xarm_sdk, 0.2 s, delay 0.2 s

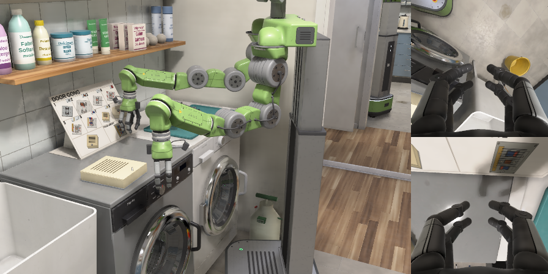R 689 -93 933, 6 -2 -100, -35 -94 0, 33, tips 18 -25 147, 18 25 146, -18 25 146, -18 -24 147. L 447 519 948, -2 9 -100, -17 98 9, 25, tips 18 20 146, 18 -20 147, -18 -20 146, -18 20 146. Base. Camera 254 1801 1573, 4 -94 -34, -100 -4 0
right.set_servo_cartesian([688.7, -93.1, 933.0, 179.9, -3.4, -20.5])
right.set_gripper_position(224)
right.move_thumb(18.4, -24.8, 146.7)
right.move_index(18.4, 24.5, 146.4)
right.move_middle(-18.4, 24.6, 146.4)
right.move_ring(-18.4, -24.2, 146.9)
left.set_servo_cartesian([447.3, 518.9, 948.0, 174.9, -0.3, -170.1])
left.set_gripper_position(167)
left.move_thumb(18.1, 20.3, 146.3)
left.move_index(18.4, -20.4, 146.6)
left.move_middle(-18.4, -19.8, 146.4)
left.move_ring(-18.4, 19.8, 146.4)
base.move(0.0, 0.0, 0.0)

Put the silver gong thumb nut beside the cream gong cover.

right.set_servo_cartesian([653.8, -167.7, 929.3, 179.7, -2.2, -22.0])
right.set_gripper_position(225)
right.move_index(18.4, 24.9, 146.3)
right.move_middle(-18.4, 25.0, 146.3)
right.move_ring(-18.4, -24.3, 146.8)
left.set_servo_cartesian([446.8, 518.0, 948.7, 174.9, -0.3, -170.1])
left.set_gripper_position(165)
left.move_thumb(18.0, 20.3, 146.2)
left.move_index(18.4, -20.4, 146.7)
left.move_middle(-18.4, -19.6, 146.6)
left.move_ring(-18.4, 19.6, 146.6)
base.move(0.0, 0.2, 0.0)
